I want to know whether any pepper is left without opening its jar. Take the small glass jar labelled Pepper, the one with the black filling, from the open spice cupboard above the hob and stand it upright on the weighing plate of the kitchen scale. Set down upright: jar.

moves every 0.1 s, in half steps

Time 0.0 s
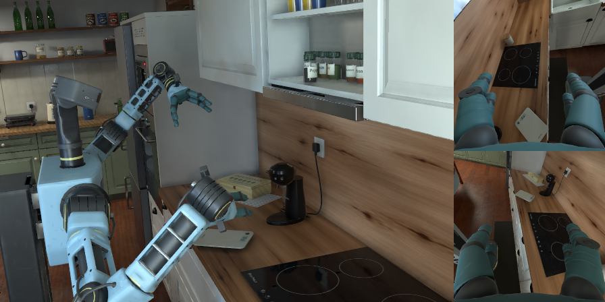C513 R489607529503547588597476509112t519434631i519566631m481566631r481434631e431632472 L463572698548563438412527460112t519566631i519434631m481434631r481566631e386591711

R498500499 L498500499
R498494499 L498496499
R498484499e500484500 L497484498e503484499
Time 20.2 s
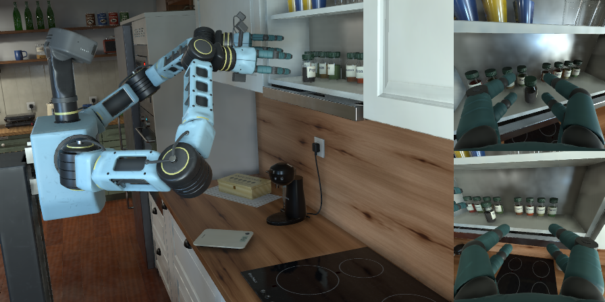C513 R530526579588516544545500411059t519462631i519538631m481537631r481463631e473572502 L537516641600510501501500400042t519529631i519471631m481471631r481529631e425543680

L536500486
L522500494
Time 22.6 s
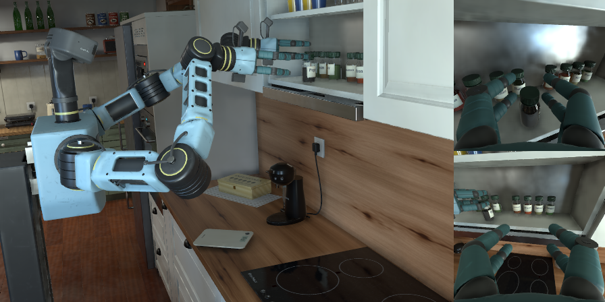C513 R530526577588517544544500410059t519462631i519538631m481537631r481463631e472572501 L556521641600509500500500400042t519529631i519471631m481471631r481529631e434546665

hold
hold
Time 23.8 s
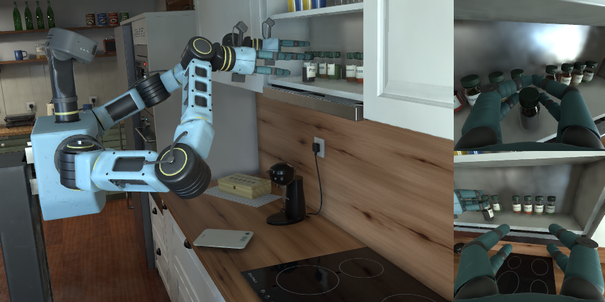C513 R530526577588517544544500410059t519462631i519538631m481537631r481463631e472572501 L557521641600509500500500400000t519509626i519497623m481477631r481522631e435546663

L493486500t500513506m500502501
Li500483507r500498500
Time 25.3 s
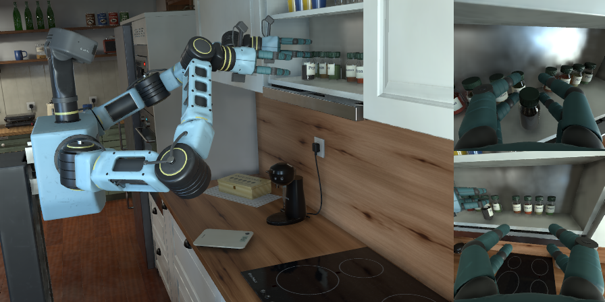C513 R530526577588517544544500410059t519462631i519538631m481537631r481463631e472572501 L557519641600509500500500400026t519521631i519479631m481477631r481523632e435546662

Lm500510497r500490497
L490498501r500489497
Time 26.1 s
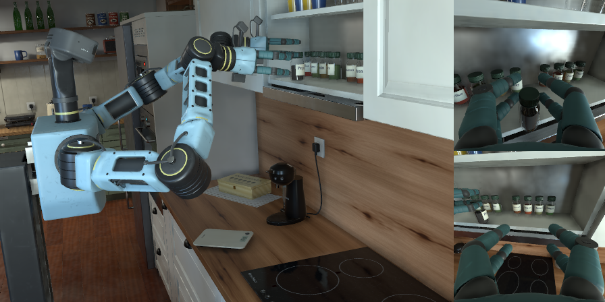C513 R530526577588517544545500410059t519462631i519538631m481537631r481463631e472572501 L546519638600508499499500400026t519521631i519479631m481477631r481523631e431545672

L405496477499510497500m500513496
L409514498499516497500
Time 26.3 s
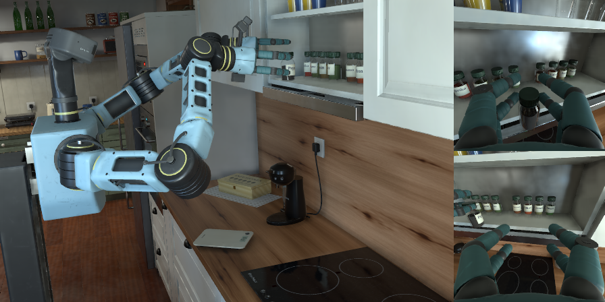C513 R530526577588517544545500410059t519462631i519538631m481537631r481463631e472572501 L539519636600507497497500400026t519521631i519479631m481477631r481523631e427545677

L412540528499524497500m500514496
L419568560499528497500r500486496e424548611
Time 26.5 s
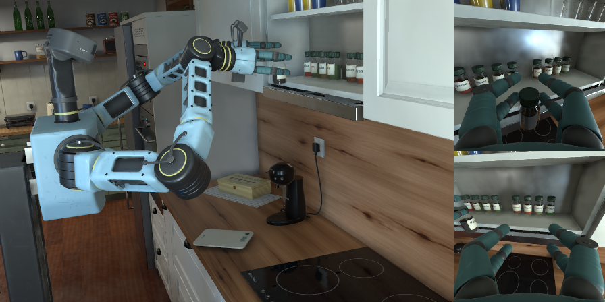C513 R530526577588517544545500410059t519462631i519538631m481537631r481463631e472572501 L533522637599506491491500400026t519521631i519479631m481477631r481523631e423547684

L426586580500526500500e414560609
L434596591500522500500m500515496
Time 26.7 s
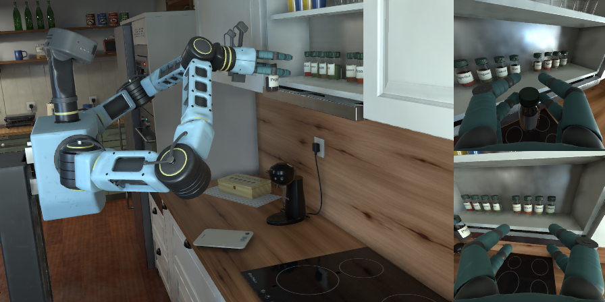C513 R530526577588517544545500410059t519462631i519538631m481537631r481463631e472572501 L527529644599506484484500401026t519521631i519479631m481477631r481523631e417551694

L437600593499516502500r500485495
L442602591500512500500m500516495
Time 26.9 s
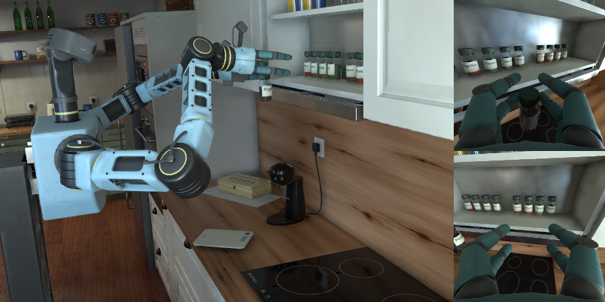C513 R530526578588517544545500410059t519462631i519538631m481537631r481463631e472572501 L523537651598506480480499402026t519521631i519479631m481477631r481523631e410556701

L447604592502510501500
L451606592r500484495
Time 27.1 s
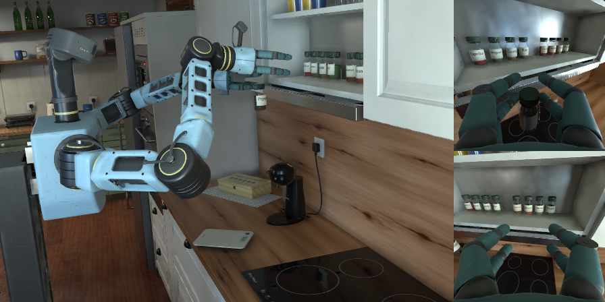C513 R530526577588517544545500410059t519462631i519538631m481537631r481463631e472572501 L519545658597506477477500403026t519521631i519479631m481477631r481523631e402562706

L456608592500506500500m500517495
L458610593
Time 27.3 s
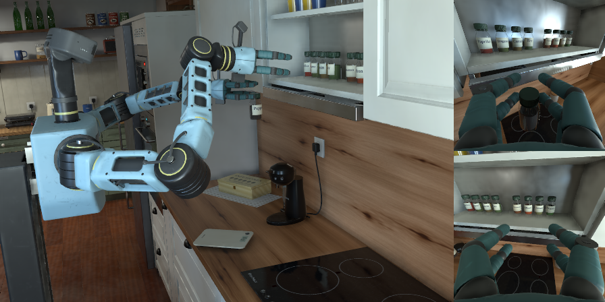C513 R530526577588517544545500410059t519462631i519538631m481537631r481463631e472572501 L516553666597506476476500403026t519521631i519479631m481477631r481523631e395566709

L460610593499502502500r500483495
L460610593m500517494
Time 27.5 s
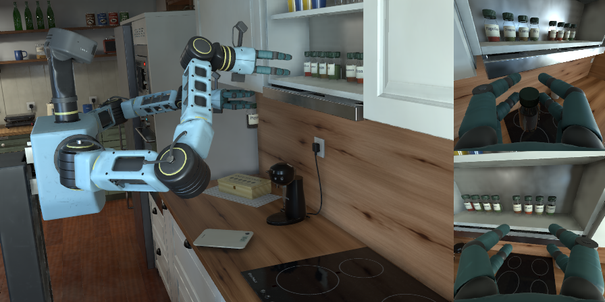C513 R530526578588517544545500410059t519462631i519538631m481537631r481463631e472572501 L513562673597506475475500403026t519521631i519479631m481477631r481523631e389570711

L464610590m500518494
L465612588500496500500r500482494
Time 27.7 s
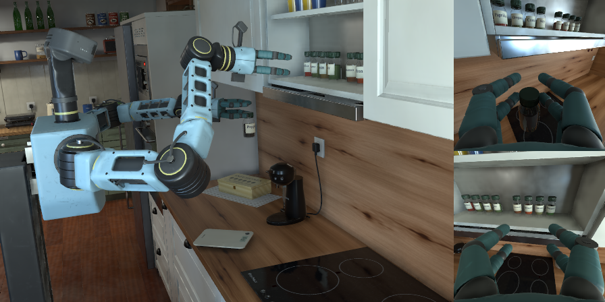C513 R530526578588517544545500410059t519462631i519538631m481537631r481463631e472572501 L510571681597506475475499403026t519521631i519479631m481477631r481523631e383572712

L468612588m500518494
L468614588502494501500
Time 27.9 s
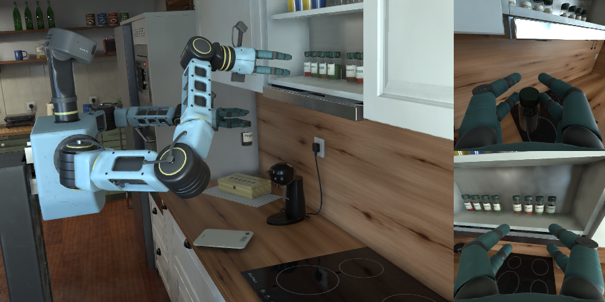C513 R530526577588517544545500410059t519462631i519538631m481537631r481463631e472572501 L508580688597506476476499403026t519521631i519479631m481477631r481523631e379574713

L468612588502494501500m500519494r500481494
L469614586502492501500
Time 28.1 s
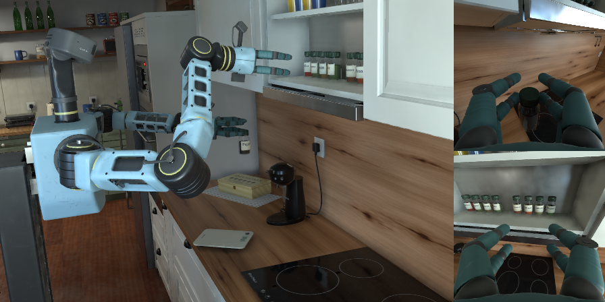C513 R530526578588517544545500410059t519462631i519538631m481537631r481463631e473572501 L505589695597506478478500402026t519521631i519479631m481477631r481523631e376575713

L470614584500490500500
L469616581500490500500r500480493
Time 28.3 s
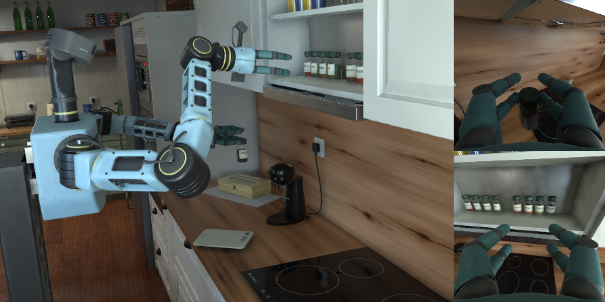C513 R530526578588517544545500410059t519462631i519538631m481537631r481463631e472572501 L503598702598506480480500402026t519521631i519479631m481477631r481523631e374577713

L468616583500488500500m500520493
L468616583500486500500
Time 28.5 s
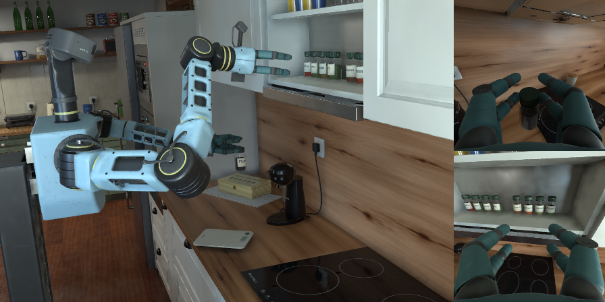C513 R530526578588517544545500410059t519462631i519538631m481537631r481463631e472572501 L501607709598506483483500401026t519521631i519479631m481478631r481523631e374579713

L467616580500484500500
L467616578502482501500r500479493
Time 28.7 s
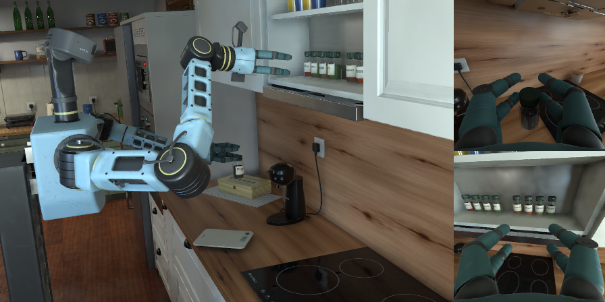C513 R530526578588517544545500410059t519462631i519538631m481537631r481463631e472572501 L499617715599506487487499401026t519521631i519479631m481478631r481523631e374582713

L463618576502480501500m500521493
L460618574502476501500
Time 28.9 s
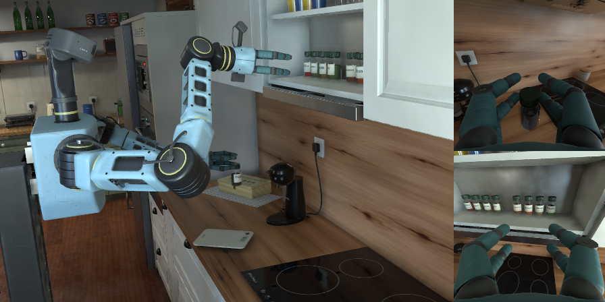C513 R530526578588517544544500410059t519462631i519538631m481537631r481463631e472572501 L496626722600506493493500400026t519521631i519479631m481478631r481523631e375584712

L457618570500474500500r500478492
L452618567500470500500m500521492
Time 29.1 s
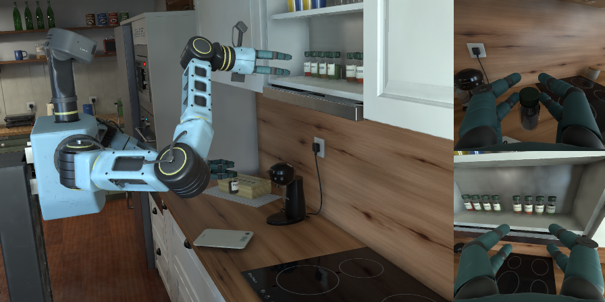C513 R530526578588517544544500410059t519462631i519538631m481537631r481463631e472572501 L493636728600506499499500400026t519521631i519479631m481478631r481523631e376588712

L446618561500468500500m500522492
L442620557500462500500
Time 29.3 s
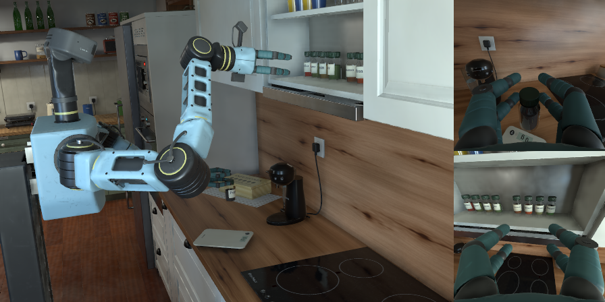C513 R530526578588517544544500410059t519462631i519538631m481537631r481463631e472572501 L489645733600506508508499400026t519521631i519479631m481478631r481523631e377591711

L437620549502458501500r500477492
L438622540501456503500
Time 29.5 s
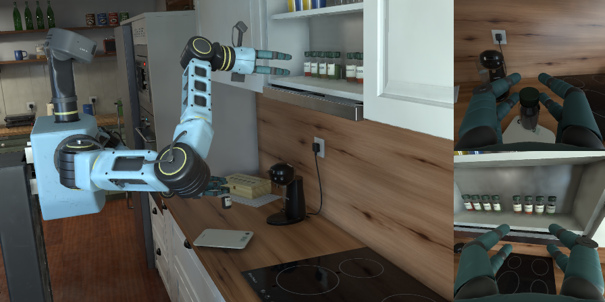C513 R530526578588517544544500410059t519462631i519538631m481537631r481463631e472572501 L484655737598505519519500402026t519521631i519479631m481478631r481523631e378596709

L441622530501454503500m500523492
L451618520499454502500r500477491
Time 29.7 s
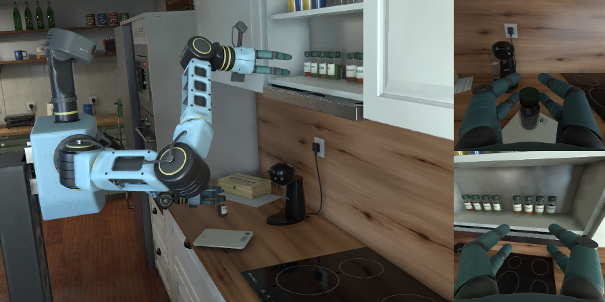C513 R530526578588517544544500410059t519462631i519538631m481537631r481463631e473572501 L479664740595506530530500405026t519521631i519479631m481478631r481523631e379601707

L465610512500458500500m500523491r500476491
L478596506500466500500
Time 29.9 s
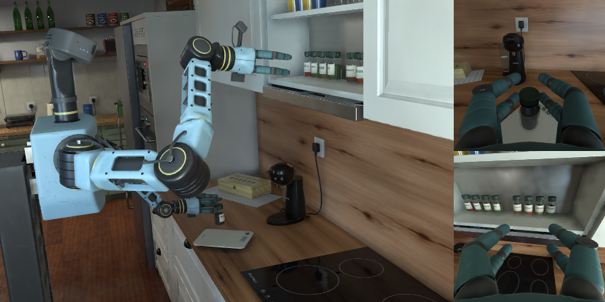C513 R530526578588517544544500410059t519462631i519538631m481537631r481463631e473572501 L477673742591506541541500409026t519521631i519479631m481478631r481523631e382607704

L490582501500476500500
L497564498499484502500m500524491
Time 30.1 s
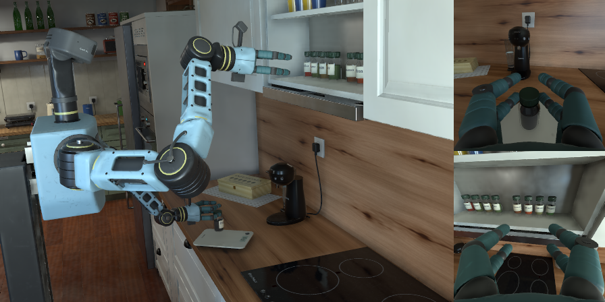C513 R530526578588517544544500410059t519462631i519538631m481537631r481463631e473572501 L476680742589506546546500411026t519521631i519479631m481478631r481523631e385613700

L499550497r500475490
L500536496
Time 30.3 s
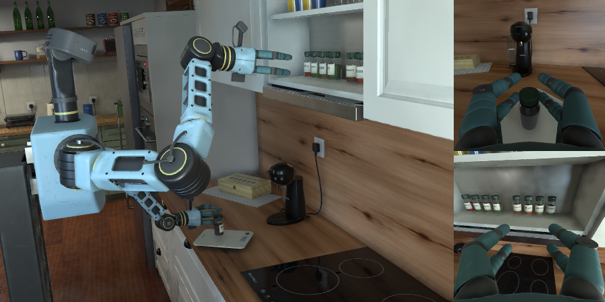C513 R530526578588517544544500410059t519462631i519538631m481537631r481463631e473572501 L476684742587506548548500412026t519521631i519479631m481478631r481523631e387617697

L499524497
L499512497m500525490
